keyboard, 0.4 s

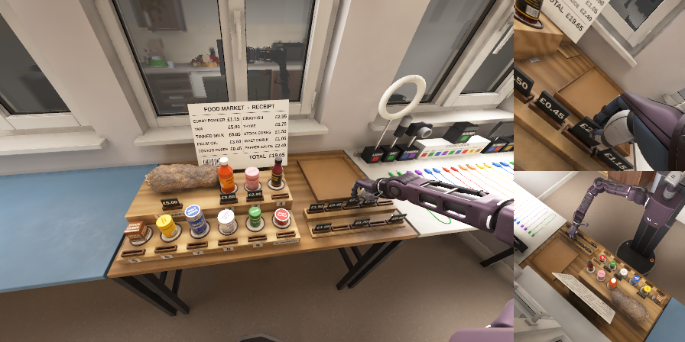R 382 509 437, -1 100 7, -12 -7 99, 0, tips 12 32 105, 20 44 106, 6 46 105, -8 34 53, -17 33 48. Base. Head -8 40. Camera 611, 0 65 76, 100 0 0

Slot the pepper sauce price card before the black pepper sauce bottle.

> a33 r45 w1 j1 x1 ring 0 0 -1 little 0 0 -3
